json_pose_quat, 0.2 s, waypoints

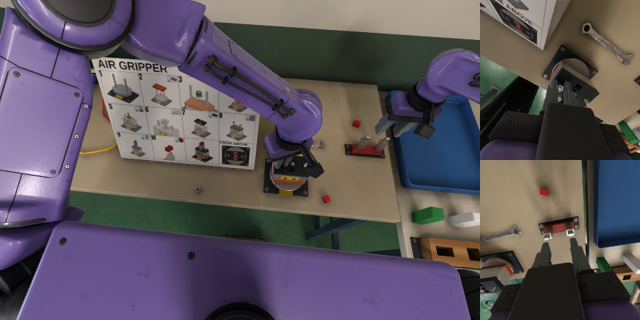R 484 -361 131, 0 0 -100, 0 -100 0, 38. L 367 -75 119, 0 0 -100, 40 -92 0, 12. Base. Head 6 66. Camera 110 6 679, 41 4 -91, 10 -99 0
{"right": {"position": [0.484, -0.361, 0.131], "rotation": [0.002, -1.000, -0.001, 0.000], "gripper": 0.038}, "left": {"position": [0.367, -0.075, 0.119], "rotation": [0.000, 0.979, 0.204, 0.001], "gripper": 0.012}, "base": [0.000, 0.000, 0.000], "head": [0.102, 1.150]}

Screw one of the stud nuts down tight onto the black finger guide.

{"right": {"position": [0.484, -0.361, 0.132]}, "left": {"position": [0.367, -0.074, 0.119], "rotation": [0.001, 0.995, -0.100, 0.001], "gripper": 0.000}}
